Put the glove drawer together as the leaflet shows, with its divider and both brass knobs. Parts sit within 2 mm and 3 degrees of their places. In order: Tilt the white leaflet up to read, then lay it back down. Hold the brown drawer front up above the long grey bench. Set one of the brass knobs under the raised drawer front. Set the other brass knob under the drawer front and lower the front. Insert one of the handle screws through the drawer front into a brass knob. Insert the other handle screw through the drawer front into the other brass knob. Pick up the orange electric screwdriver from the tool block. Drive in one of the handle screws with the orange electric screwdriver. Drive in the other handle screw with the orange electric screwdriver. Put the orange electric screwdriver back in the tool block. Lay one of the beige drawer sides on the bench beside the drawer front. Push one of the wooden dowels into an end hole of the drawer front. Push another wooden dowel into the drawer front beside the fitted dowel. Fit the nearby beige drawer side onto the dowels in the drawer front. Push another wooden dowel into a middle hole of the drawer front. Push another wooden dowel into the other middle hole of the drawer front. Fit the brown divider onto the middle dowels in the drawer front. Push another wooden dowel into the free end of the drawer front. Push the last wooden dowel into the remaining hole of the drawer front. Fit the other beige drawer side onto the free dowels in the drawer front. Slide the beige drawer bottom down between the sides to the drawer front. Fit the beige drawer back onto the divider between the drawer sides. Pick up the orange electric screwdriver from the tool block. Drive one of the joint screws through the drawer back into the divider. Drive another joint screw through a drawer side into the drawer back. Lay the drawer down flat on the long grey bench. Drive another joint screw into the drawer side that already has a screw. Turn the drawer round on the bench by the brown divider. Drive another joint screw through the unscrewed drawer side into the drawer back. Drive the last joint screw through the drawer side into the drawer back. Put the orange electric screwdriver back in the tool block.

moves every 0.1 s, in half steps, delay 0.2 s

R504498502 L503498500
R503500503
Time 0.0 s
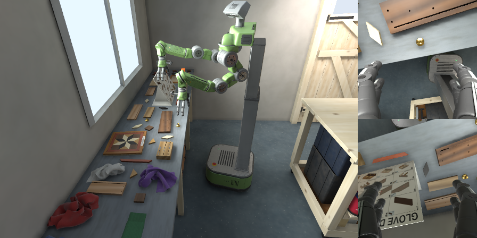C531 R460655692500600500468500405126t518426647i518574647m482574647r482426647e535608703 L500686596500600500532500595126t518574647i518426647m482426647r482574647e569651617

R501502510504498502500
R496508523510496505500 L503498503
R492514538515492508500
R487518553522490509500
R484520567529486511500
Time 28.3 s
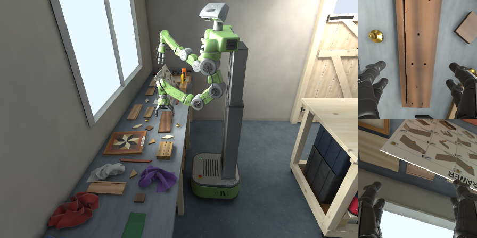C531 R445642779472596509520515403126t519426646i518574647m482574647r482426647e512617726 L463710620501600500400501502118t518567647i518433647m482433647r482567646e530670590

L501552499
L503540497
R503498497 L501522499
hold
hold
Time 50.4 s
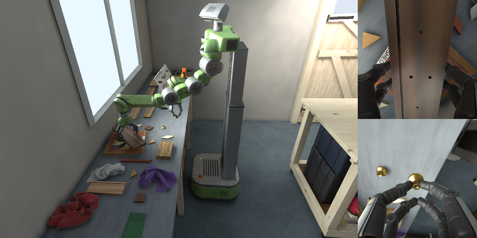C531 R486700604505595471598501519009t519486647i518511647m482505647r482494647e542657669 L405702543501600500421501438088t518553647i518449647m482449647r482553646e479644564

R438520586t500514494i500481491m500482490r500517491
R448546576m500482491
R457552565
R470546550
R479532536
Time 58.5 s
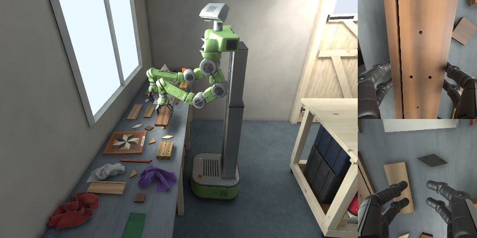C531 R439702670500600500598500478034t519475647i518525646m482525646r482475647e515650677 L463705615500600500401500512088t519553647i518449647m482449647r482553646e532665589

L503538500499502501500
L503528500
L503520500
hold
L501500499
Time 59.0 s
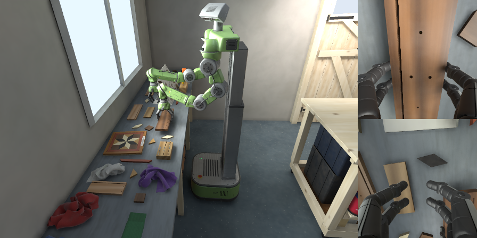C531 R439702670500600500598500478034t519475647i518525646m482525646r482475647e515650677 L463716615500600499401500513088t519553647i518449647m482449647r482553646e533670588

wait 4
L501500499
hold
hold
L501502499t500479500i500538495m500538495r500458495
Lt500492500i500515500m500515500r500483500
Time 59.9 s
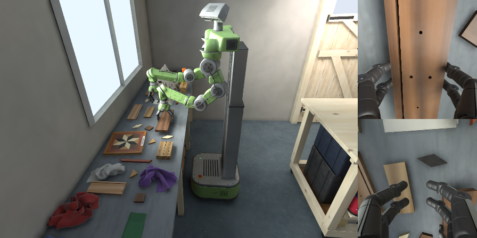C531 R439702670500600500598500478034t519475647i518525646m482525646r482475647e515650677 L463718615500600500401500513088t519554647i518449647m482449647r482553646e534670588

Lt500501500i500499500m500499500r500501500
Lt500501500i500499500m500499500r500501500
Lt500501500i500499500m500499500r500501500
Lt500502500i500499500m500499500r500501500
Lt500505500i500496500m500496500r500504500
Lt500509499i500489500m500489500r500511500
Lt500512499i500485500m500485500r500514500
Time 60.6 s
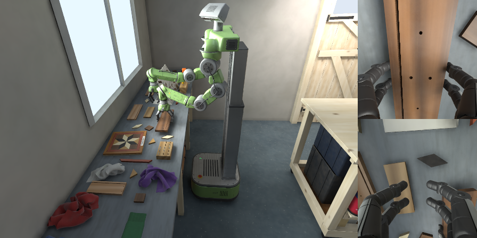C531 R439702670500600500598500478034t519475647i518525646m482525646r482475647e515650677 L463718615500600499401500513095t519557647i518446647m482446646r482556646e534670588

Lt500508500i500489500m500489500r500509500
hold
hold
hold
hold
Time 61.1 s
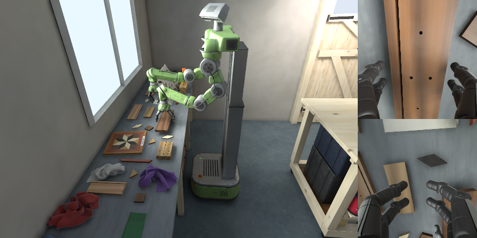C531 R439702670500600500598500478034t519475647i518525646m482525646r482475647e515650677 L463718615500600499401500513122t519569647i518431647m482431647r482570646e534670588

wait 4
L503496500
L503482500
L503464500
L501450499
L501444499
L501448499
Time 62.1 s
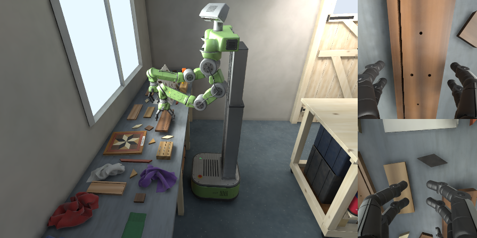C531 R439702670500600500598500478034t519475647i518525646m482525646r482475647e515650677 L463715615500600500401500513122t519569647i518431647m482431647r482570646e533669588

L501458501
L501474501
hold
L501498499
hold
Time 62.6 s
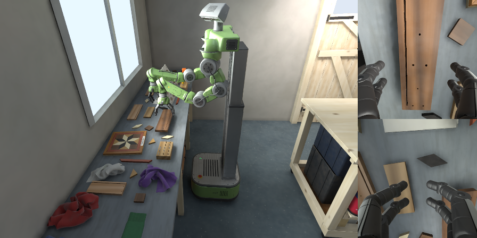C531 R439702670500600500598500478034t519475647i518525646m482525646r482475647e515650677 L463703615500600500401500513122t519569647i518431647m482431647r482570646e532663589

L501498499500498500500t500497500i500502500m500502500r500497500
L499496490497486500500t500492500i500508500m500508500r500491500
L495490477496472501500t500488500i500512500m500512500r500487500
L490486466493458501500i500511500m500511500r500488500
L489484459490448501500t500494500i500511500m500511500r500488500
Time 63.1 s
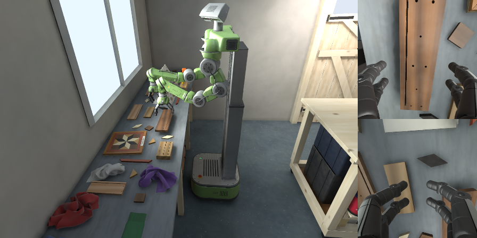C531 R439702670500600500598500478034t519475647i518525646m482525646r482475647e515650677 L462703613500600498400500506111t519563647i518436647m482436647r482563646e532662589

L487482454487442501500t500496500i500512500m500512500r500487500
L487482451487442501500t500495500i500512500m500512500r500487500
L487484451487440501500t500493500i500512500m500512500r500488500
L487486451487440504500t500492500i500512500m500512500r500488500
L487488451487440504500t500491500i500512500m500512500r500488500
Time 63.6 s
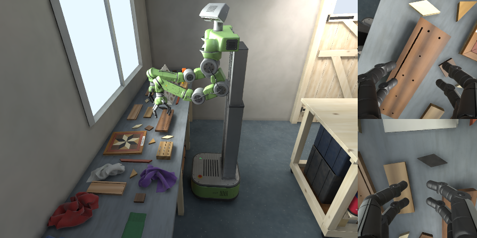C531 R439702670500600500598500478034t519475647i518525646m482525646r482475647e515650677 L459699602502599490409498459082t519553647i518454647m482454647r482544646e530657588

L487490451487440504500t500491500i500512500m500512500r500488500
L487490451486440502500t500491500i500512500m500512500r500488500
L487492451486442502500t500489500i500512500m500512500r500488500
L487492451487442504500t500488500i500513500m500513500r500488500
L487494451486440505500t500488500i500506500m500506500r500495500
